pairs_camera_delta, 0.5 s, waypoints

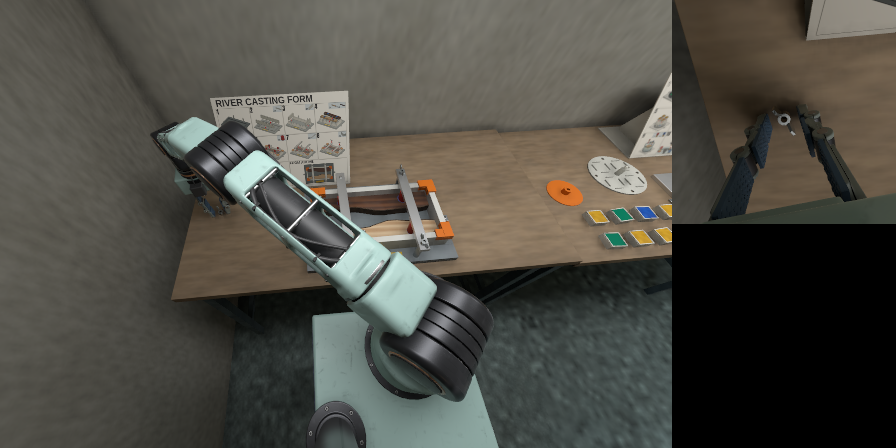R -389 -49 840, 0 54 84, 96 -23 15, 37. Base. Head -5 58. Camera 1552, 0 -53 -85

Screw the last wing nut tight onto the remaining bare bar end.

position x=+1 y=+0 z=+0 rotation rx=+0.0 ry=-0.3 rz=-0.4 grip=-37 | base forward=+0 left=+0 turn_left=+0.0
